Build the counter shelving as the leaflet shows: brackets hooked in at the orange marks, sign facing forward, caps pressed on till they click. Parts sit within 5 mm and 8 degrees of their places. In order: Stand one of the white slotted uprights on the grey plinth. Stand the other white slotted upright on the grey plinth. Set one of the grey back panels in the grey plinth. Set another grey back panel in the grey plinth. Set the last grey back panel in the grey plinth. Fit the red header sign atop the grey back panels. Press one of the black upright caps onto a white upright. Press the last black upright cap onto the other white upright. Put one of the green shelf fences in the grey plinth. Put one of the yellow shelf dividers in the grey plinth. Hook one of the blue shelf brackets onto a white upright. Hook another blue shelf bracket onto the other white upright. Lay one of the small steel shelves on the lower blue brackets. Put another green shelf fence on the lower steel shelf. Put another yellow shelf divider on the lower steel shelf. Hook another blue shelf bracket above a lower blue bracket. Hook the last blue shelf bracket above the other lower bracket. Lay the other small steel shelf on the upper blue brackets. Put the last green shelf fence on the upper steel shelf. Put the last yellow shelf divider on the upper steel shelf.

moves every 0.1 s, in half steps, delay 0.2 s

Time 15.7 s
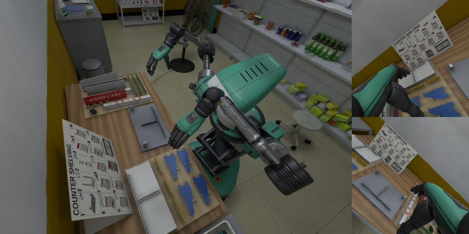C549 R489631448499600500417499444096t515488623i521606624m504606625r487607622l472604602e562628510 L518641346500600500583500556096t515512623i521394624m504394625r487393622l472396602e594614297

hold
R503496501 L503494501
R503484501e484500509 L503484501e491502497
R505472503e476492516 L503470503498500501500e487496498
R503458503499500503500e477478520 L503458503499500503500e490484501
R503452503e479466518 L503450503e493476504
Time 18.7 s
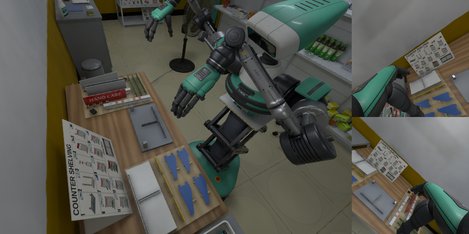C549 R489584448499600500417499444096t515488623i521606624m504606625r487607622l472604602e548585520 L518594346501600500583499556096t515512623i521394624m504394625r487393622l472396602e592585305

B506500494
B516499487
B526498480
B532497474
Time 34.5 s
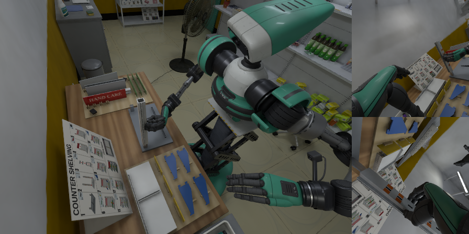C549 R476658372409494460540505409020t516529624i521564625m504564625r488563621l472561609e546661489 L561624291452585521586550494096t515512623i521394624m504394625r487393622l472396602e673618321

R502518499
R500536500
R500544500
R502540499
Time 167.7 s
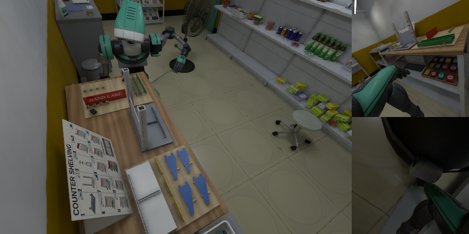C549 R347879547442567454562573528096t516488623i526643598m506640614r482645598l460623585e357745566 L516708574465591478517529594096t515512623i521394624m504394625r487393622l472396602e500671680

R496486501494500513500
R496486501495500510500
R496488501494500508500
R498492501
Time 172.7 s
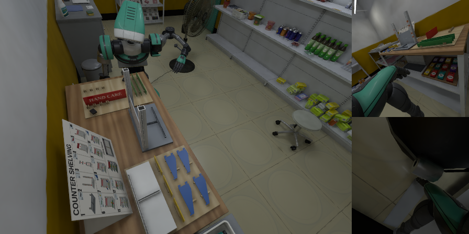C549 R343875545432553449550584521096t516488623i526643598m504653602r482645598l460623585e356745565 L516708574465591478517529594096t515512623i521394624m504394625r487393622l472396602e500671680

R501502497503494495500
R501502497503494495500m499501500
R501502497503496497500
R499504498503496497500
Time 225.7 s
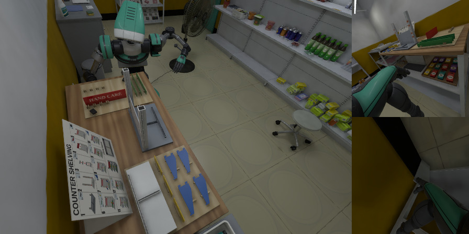C549 R323814530439470427481595477096t516488623i526643598m505607627r482645597l460623585e330730550 L516708574465591478517529594096t515512623i521394624m504394625r487393622l472396602e500671680

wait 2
R499504498
R497508497
R497510497503500497500
R497510499506500494500
R500510500508500493500e497492491
R503510503510500492500e497492491
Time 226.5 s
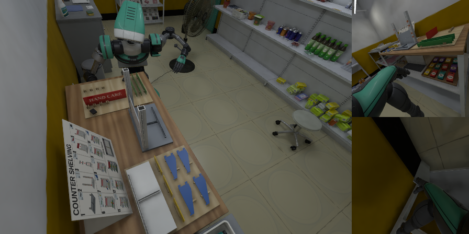C549 R323816530439471427481596477096t516488623i526643598m505607627r482645597l460623585e330731550 L516708574465591478517529594096t515512623i521394624m504394625r487393622l472396602e500671680

R504508505509500491500e493490492
R504506505509500491500m500498500
R502508506509500491500m500496501
R504510505510500492500
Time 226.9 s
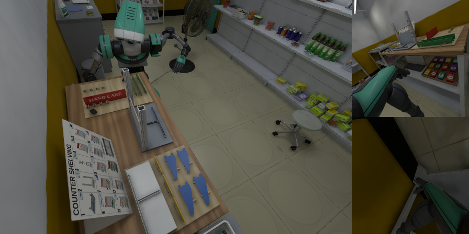C549 R323818530437479425487598484096t516488623i526643598m505606628r482645597l460623585e329729548 L516708574465591478517529594096t515512623i521394624m504394625r487393622l472396602e500671680

R503510503510500492500
R503510503509500491500
R501510504509500491500
R503510503509500491500
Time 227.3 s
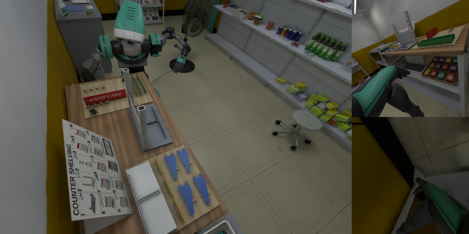C549 R324820531437488424493599491096t516488623i526643598m505603628r482645597l460623585e327727547 L516708574465591478517529594096t515512623i521394624m504394625r487393622l472396602e500671680

R503510503510500492500
R501512504510502492500
R502514506511502490500
R502514506511500490500
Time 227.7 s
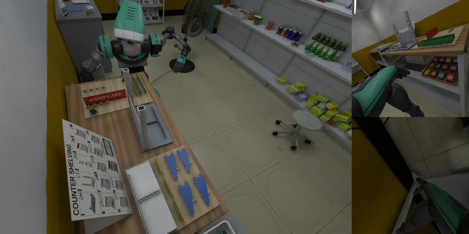C549 R325823532436498423500600497096t516488623i526643598m505603629r482645597l460623585e325725547 L516708574465591478517529594096t515512623i521394624m504394625r487393622l472396602e500671680

R503512503509500491500
R501512502508500493500
R501508502506500494500
hold
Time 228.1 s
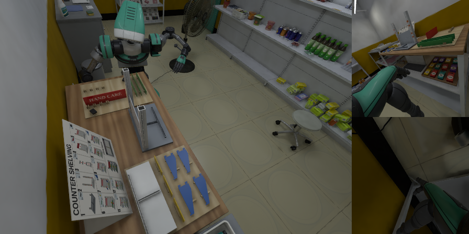C549 R325826533436508423506600505096t516488623i526643598m505603629r482645597l460623585e324724546 L516708574465591478517529594096t515512623i521394624m504394625r487393622l472396602e500671680

R500500500500500500500
hold
hold
Rm499497499
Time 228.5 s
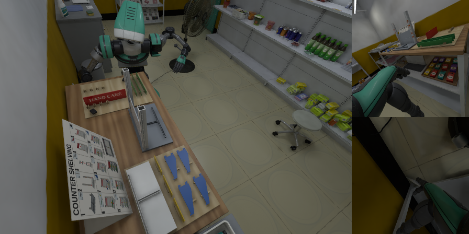C549 R325827533436511424509599508096t516488623i526643598m505603629r482645597l460623585e323723546 L516708574465591478517529594096t515512623i521394624m504394625r487393622l472396602e500671680

Rm499485501
Rm498484500
Rm498484500
Rm500484498
Rm501485497
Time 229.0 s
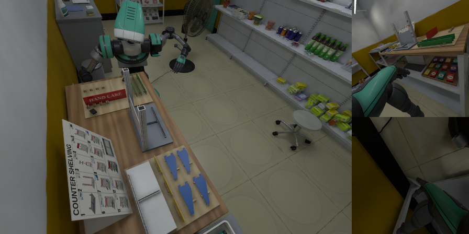C549 R325828533436511424509599507096t516488623i526643598m504590629r482645597l460623585e323723546 L516708574465591478517529594096t515512623i521394624m504394625r487393622l472396602e500671680

Rm502485496
Rm501486495
Rm500486495
Rm500487494
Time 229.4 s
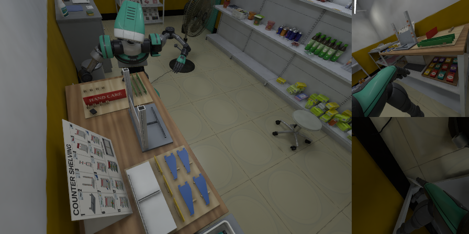C549 R325828533436511424509599507096t515488623i526643598m504571626r482645597l460623585e323723546 L516708574465591478517529594096t515512623i521394624m504394625r487393622l472396602e500671680

Rm500487493
Rm500488492
Ri499496504m500490495r501494507l502496504
Ri498489511m501489491r502488511l504494507
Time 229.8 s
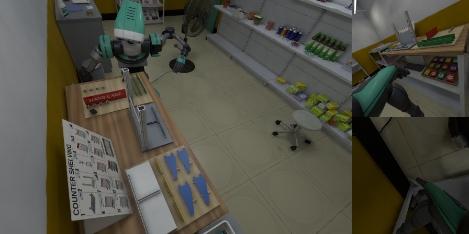C549 R325828533436511424509599507095t515488623i526643598m505553618r482645597l460623585e323723546 L516708574465591478517529594096t515512623i521394624m504394625r487393622l472396602e500671680

Rm501490491l507495506
Ri499494505m501490490r501493505l503496505
Rm500491489r500497502l500497503
Ri500504497m500492489l498498501
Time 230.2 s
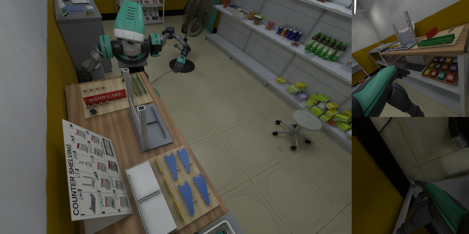C549 R325828533436511424509599507083t515488623i524632609m506539607r484634607l464618591e323723546 L516708574465591478517529594096t515512623i521394624m504394625r487393622l472396602e500671680

Rm500493489r500499501
Rm500496491l499501499
Ri501503497m500498493l499500500
Ri500499500m500500495r501499501l499500500
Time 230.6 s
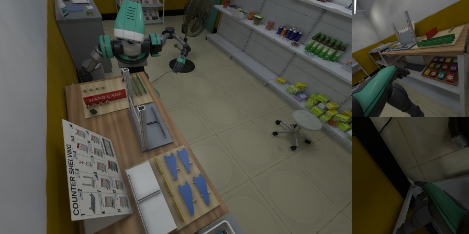C549 R325828533436511424508599507077t515488623i524632609m506528594r484632609l464615594e323723546 L516708574465591478517529594096t515512623i521394624m504394625r487393622l472396602e500671680

Ri500499501m500501495r501498502
Rm500501496
Ri500501499m500501496r500499501
Ri500499500m500501496r500500499
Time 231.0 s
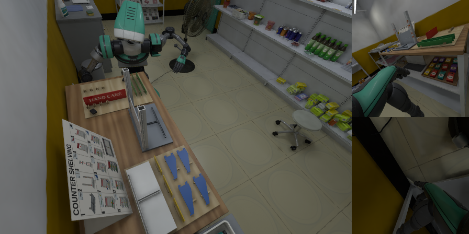C549 R325828533436511424509599507076t515488623i524630610m506527585r485631610l463616593e323723546 L516708574465591478517529594096t515512623i521394624m504394625r487393622l472396602e500671680

R499500498502500499500i500499501m500502496r499501499
R499502498505500496500m500502496r499501498
R500506500508500493500m500502496
R500508500508500491500m500502496r500499500
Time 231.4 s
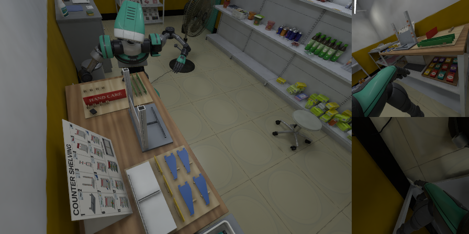C549 R325828533436512424509599508077t515488623i524631610m506528580r485631610l463616593e323723546 L516708574465591478517529594096t515512623i521394624m504394625r487393622l472396602e500671680

R498508501508500491500m500502496r500500501
R498506501510500492500m500502496
R498508501510500492500m500502496l503499501
R499508498508502493500m500502496l506497503
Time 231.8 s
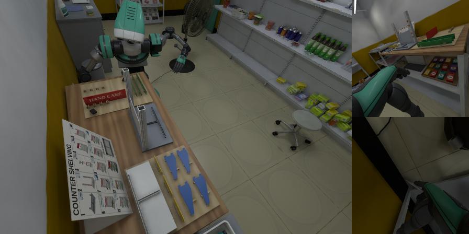C549 R325829533437519424514598513078t515488623i524631610m506531574r484631609l463616593e321721546 L516708574465591478517529594096t515512623i521394624m504394625r487393622l472396602e500671680

R499508498508502493500m500503497l504498502
R500508500509500491500m500503497l503497503
R498506501508500493500m500503497l501499501
Rm500503497l499500500
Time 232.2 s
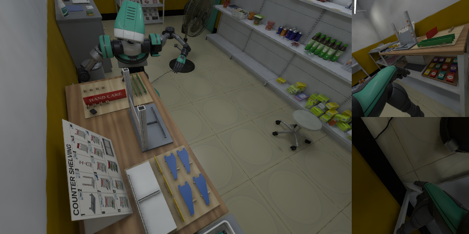C549 R325831532438527426519596519080t515488623i524630610m506534569r484632610l468614595e320719545 L516708574465591478517529594096t515512623i521394624m504394625r487393622l472396602e500671680

Rm500503497l497505496
R500500500m500503497l496507494
Rl496507493
Ri500498502r501496503l498500499
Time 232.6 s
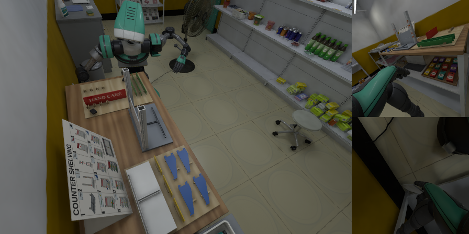C549 R325832533439532427522595523082t515488623i524630610m506538565r484632610l467615594e319718545 L516708574465591478517529594096t515512623i521394624m504394625r487393622l472396602e500671680

Ri498490507r503486508l502492507
Ri497491506r503486508l503495505
Ri496492505r502486507l502496504
Ri498490506r501485506l501495504
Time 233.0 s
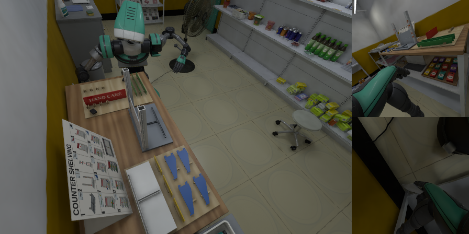C549 R325832533439532427522595523081t516488623i524627613m506540564r485626613l464617592e319718545 L516708574465591478517529594096t515512623i521394624m504394625r487393622l472396602e500671680

Ri500489505r501485505
Ri501490505r501485504l501495504
Ri501494503r501486503l501495503
Ri500495502r500492501l501495503
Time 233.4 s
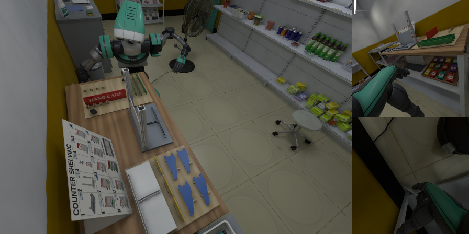C549 R325832533439532427522595523073t515488623i521613621m506540564r488607622l466610598e319718545 L516708574465591478517529594096t515512623i521394624m504394625r487393622l472396602e500671680

Ri500498501r500501499l501495503
Rr499511497l501495503
Rr499515496
Rr499515495
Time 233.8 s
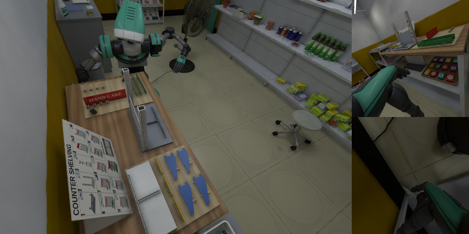C549 R325832533439532427522595523069t515488623i521604625m506540564r488597624l468604602e319718545 L516708574465591478517529594096t515512623i521394624m504394625r487393622l472396602e500671680

hold
R500500500i500499500r500499501
R500502500505500496500i499498501r500494503
R501506502508500491500r500493503
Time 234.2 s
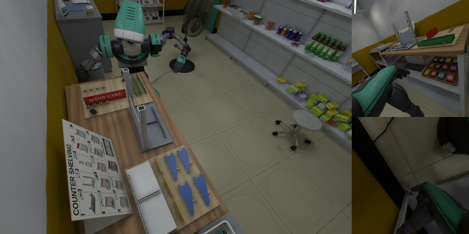C549 R325832533439532427522595523070t515488623i521606624m506540564r487614618l468601604e319718545 L516708574465591478517529594096t515512623i521394624m504394625r487393622l472396602e500671680

R501506502511500490500i499495502
R503508503511500490500i500494502
R503508501511500490500
R503508501511500490500i501498501
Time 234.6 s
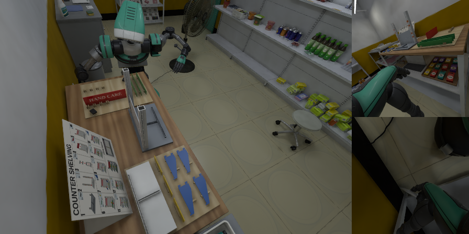C549 R325834533441538429526593527069t515488623i520604625m506540564r487608622l468601604e318717545 L516708574465591478517529594096t515512623i521394624m504394625r487393622l472396602e500671680

R501508502511500490500i501503499
R501508502511500490500i501508497
R501508502511502490500i501512495e499490492
R501510502511502490500i500512495
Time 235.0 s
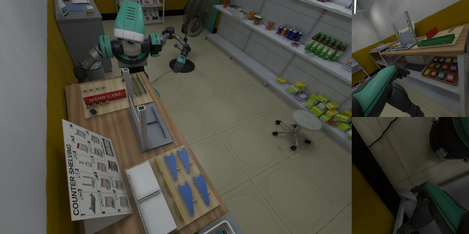C549 R326836533444547432532588535067t515488623i521600626m506540564r487608622l468601604e316714544 L516708574465591478517529594096t515512623i521394624m504394625r487393622l472396602e500671680

R501510502509500491500
R501510502509500491500i499506497
R500510500511500490500i499500500l501499501
R500510500511500490500i500497501l503496502
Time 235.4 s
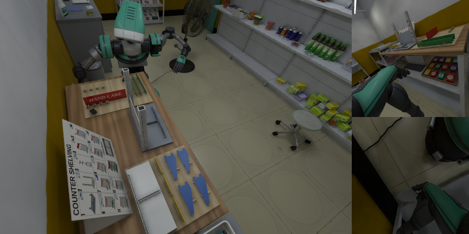C549 R326838534447556436539583541072t515488623i521610622m506540564r487608622l468601604e316713543 L516708574465591478517529594096t515512623i521394624m504394625r487393622l472396602e500671680

R501512502511500490500i500496502l503495502
R501512502511500490500l502498501
R501512502511500490500
R501510502510500492500l500502499
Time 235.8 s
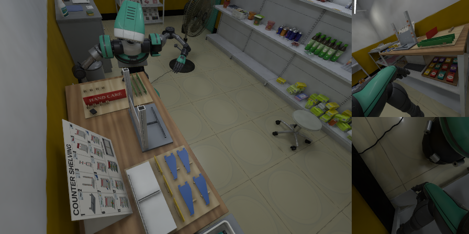C549 R327841534452564441544576547070t515488623i521606624m506540564r487607622l471598606e315712542 L516708574465591478517529594096t515512623i521394624m504394625r487393622l472396602e500671680

R500506500506500494500l500507495
R500502500l499509495
Rl499508495
Rl499505496
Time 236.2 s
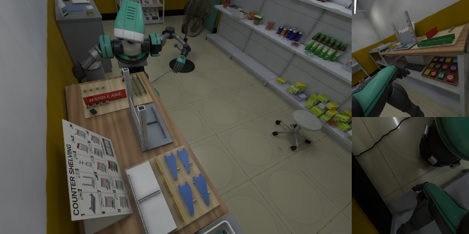C549 R327843535456571445548570552070t515488623i521606624m506540564r487607622l471599605e316711542 L516708574465591478517529594096t515512623i521394624m504394625r487393622l472396602e500671680

Rt500511502r500495500l498495503
Rt498521502r500487503l495489506
Rt498534503r499484503l495486506
Rt500531500i501497501r498484502l498486505
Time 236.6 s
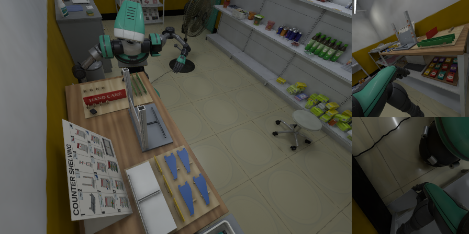C549 R327843535456571445549570552068t515490624i521606624m506540564r487606622l470606601e316711542 L516708574465591478517529594096t515512623i521394624m504394625r487393622l472396602e500671680

Rt501523499i501486504r499484501l501487503
Ri502484504r499484500l502488502
Ri501484503r500485499l501493501
Ri500484502r501485498l500498500
